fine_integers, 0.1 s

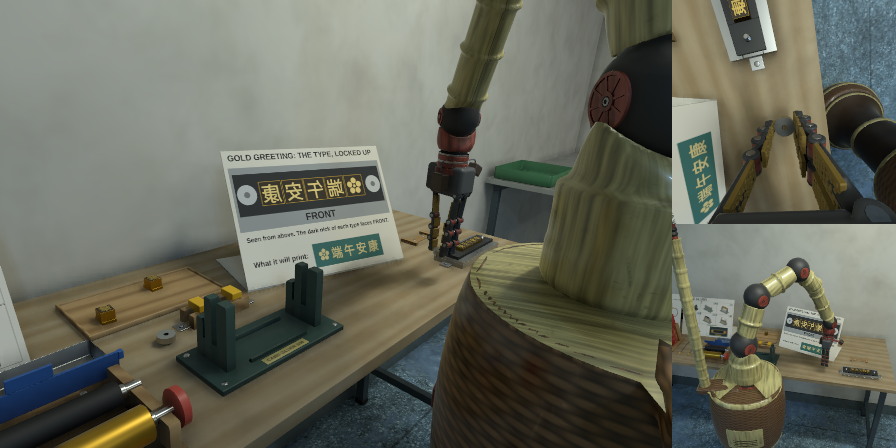R 332 -443 889, 1 1 -100, -93 38 0, 27. Base. Camera 95 528 1229, 44 -85 -30, -88 -48 6
33233,-44266,88898,-17470,25984,86,2712,0,0,0

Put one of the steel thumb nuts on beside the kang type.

33104,-50982,88788,-21039,23231,6,1430,9,-10,0
